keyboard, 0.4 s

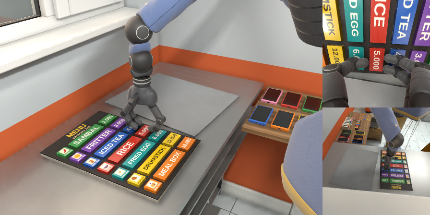R -63 627 962, 1 100 -2, -88 2 47, 36, tips 0 -30 159, 15 29 160, -15 29 160. Base. Camera 661, 0 49 87, 100 0 0

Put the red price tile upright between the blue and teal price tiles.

> d5 r63 s21 z30 thumb 0 -12 16 index 0 11 15 middle 0 11 15
